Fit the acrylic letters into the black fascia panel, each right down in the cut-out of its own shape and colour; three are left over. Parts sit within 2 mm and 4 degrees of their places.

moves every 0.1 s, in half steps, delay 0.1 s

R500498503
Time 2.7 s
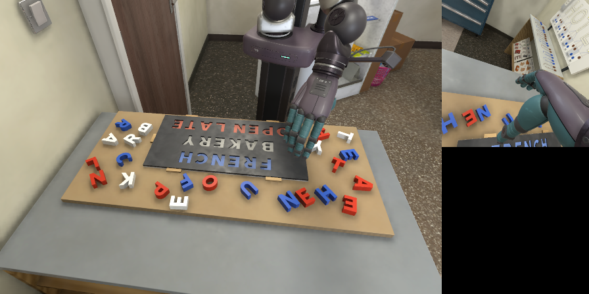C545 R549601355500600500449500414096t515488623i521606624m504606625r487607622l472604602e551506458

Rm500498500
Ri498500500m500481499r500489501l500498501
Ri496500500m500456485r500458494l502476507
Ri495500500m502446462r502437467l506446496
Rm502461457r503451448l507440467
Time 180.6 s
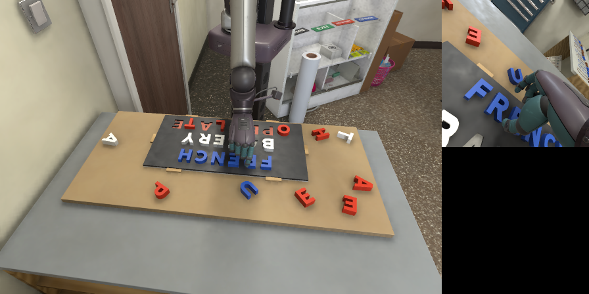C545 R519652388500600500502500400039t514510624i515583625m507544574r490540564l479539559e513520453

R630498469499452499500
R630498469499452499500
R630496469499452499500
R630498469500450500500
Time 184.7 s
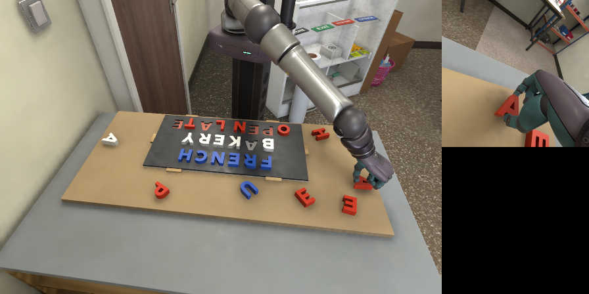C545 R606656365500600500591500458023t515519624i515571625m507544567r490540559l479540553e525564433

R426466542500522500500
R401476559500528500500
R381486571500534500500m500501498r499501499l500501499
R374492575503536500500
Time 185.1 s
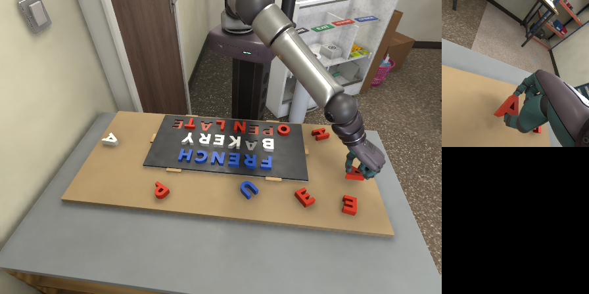C545 R595651371500600499586500448023t515519624i515570625m507544564r490541557l479541552e516548437

R373496576503538500500
R373498576501538501500r500502499
R373498576500536500500
R371498575500536500500
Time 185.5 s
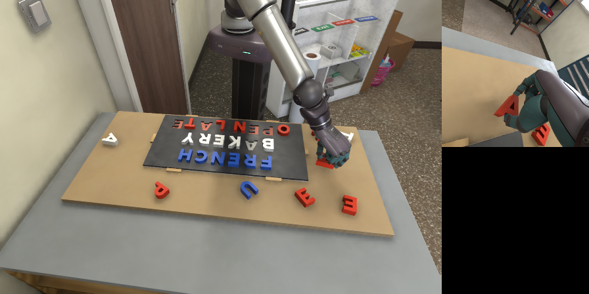C545 R575651383500600500573500432024t515519624i515570625m507545563r490543556l478541551e510533444

R371498575500536500500
R371500575501538501500
R373500576501538501500
R374498575501536501500
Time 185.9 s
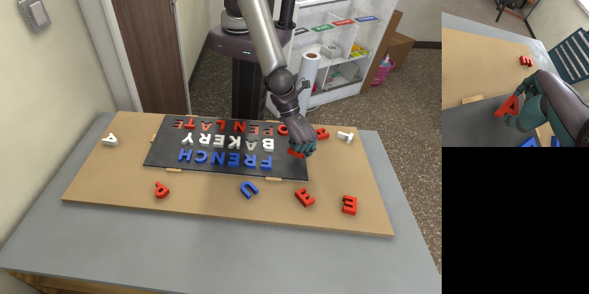C545 R557651393501600500560499420024t515519624i515570625m507545563r490543556l478541551e506525450

R374498575501536501500
R374498575500536500500
R374498575500538500500
R373498576500538500500e465474535
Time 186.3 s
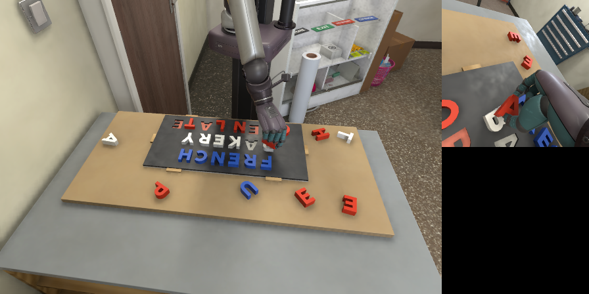C545 R538651404500600500543500410024t515519624i515570625m507545563r490543556l478541551e502518456

R374498575501536501500e462476535
R374500575501536501500
R374498575501536501500
R374498575500538500500
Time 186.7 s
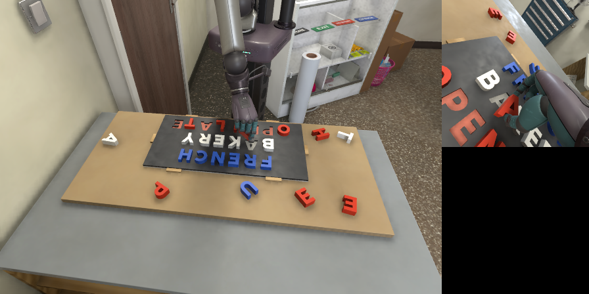C545 R518651416500600500524500403024t515519624i515570625m507545563r490543556l478541551e495514462

R378498574500536500500
R387500568500534500500
R398502562500530500500
R412506554500526500500
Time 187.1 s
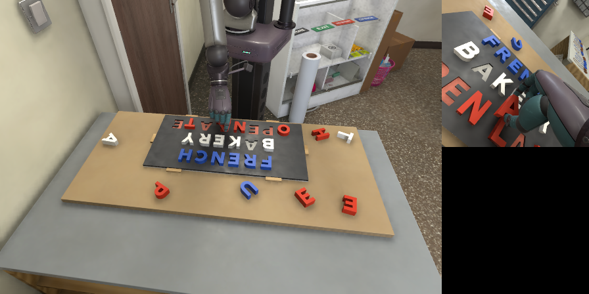C545 R498650427501600500504500400024t515519624i515570625m507545563r490543556l478541551e485513468

R426512545501520501500
R442518535501516501500
R456522527501512501500
R470524518499510501500
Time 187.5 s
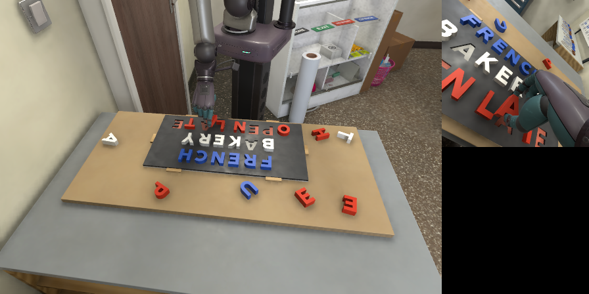C545 R486652434500600500492500400024t515519624i515570625m507545563r490543556l478541551e478513472

R482522513
R489516508
hold
hold
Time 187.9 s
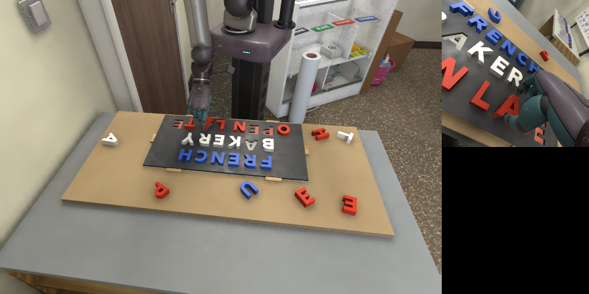C545 R482656436500600500487500401024t515519624i515570625m507545563r490543556l478541551e475517470

hold
R501500501
hold
hold
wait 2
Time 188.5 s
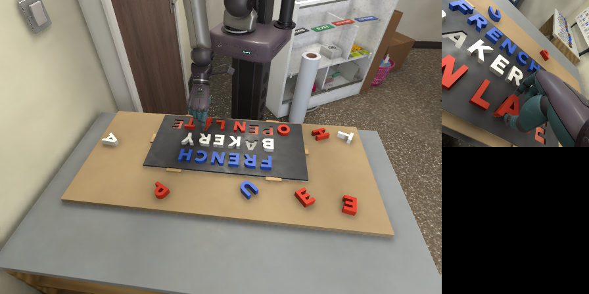C545 R482657436500600500487500401024t515519624i515570625m507545563r490543556l478541551e475518470

hold
R501500501
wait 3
R500502503500502500500
R500506503500504500500
R500510503
R500512503
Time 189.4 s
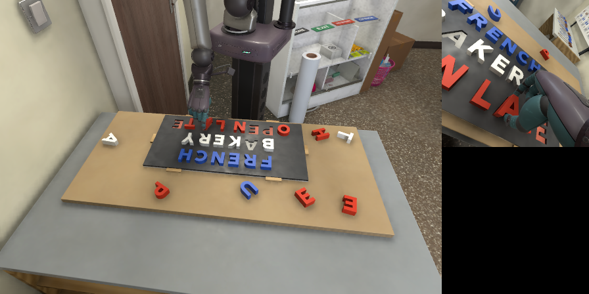C545 R482657436500600500486500401024t515519624i515570625m507545563r490543556l478541551e475518469

R500512503
R499510501
R500508500
hold
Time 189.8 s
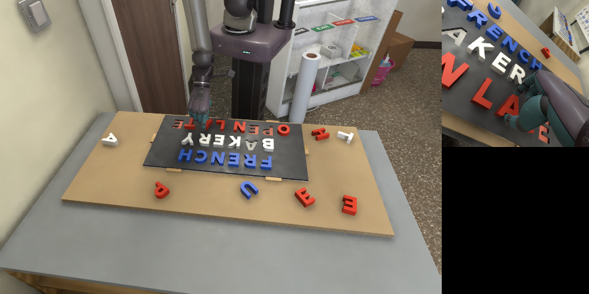C545 R482659436500600500486500401024t515519624i515570625m507545563r490543556l478541551e474520467

hold
R500500503
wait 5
Rt500507499i501493499
R500498503t500501500i500499500
R501496501t500498500i500502500
Rt500496500i500504500
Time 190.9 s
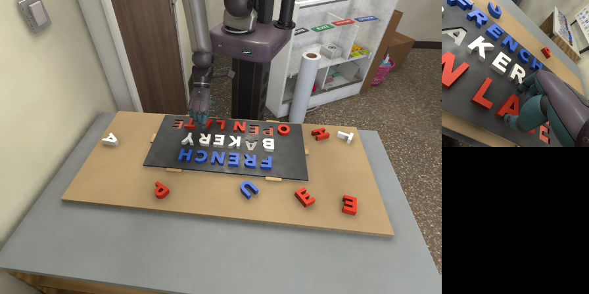C545 R482659436500600500486500401025t514518624i515571625m507545563r490543556l478541551e474521467

R501494501t500490500i500512500m500499503r500499502l500499502
R500490503t500487500i500515500m500499507r500497503l500499504
R500476503t500492500m500498507r500499505l500499503
R499462499500498500500i500504500m500500506r500499503l501499505
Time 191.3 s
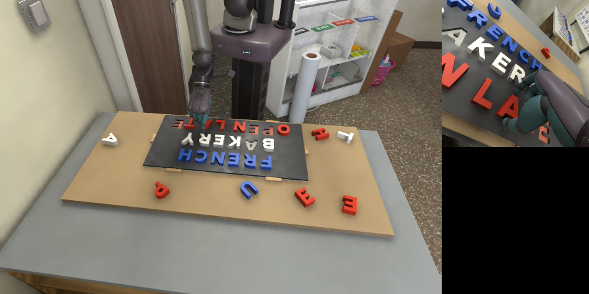C545 R482658436500600500486500401043t514507625i515585626m507544568r490541558l478540554e475519468

R492458483500492500500t501501500m499500505r500500502
R483464463500484500500r500500502l501499504
R470476434500472500500m500500502r500500502l500500502
R459488408499462499500r500500502
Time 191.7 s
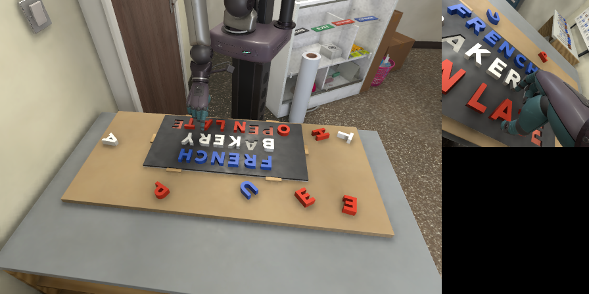C545 R481653434500600500489500401044t515506625i515587626m506543573r490541562l479539558e476515472

R453496391501454499500r500500502
R450500388501452499500r500500502
R448498388499454501500r500500502
R445494391497458503500e319674613
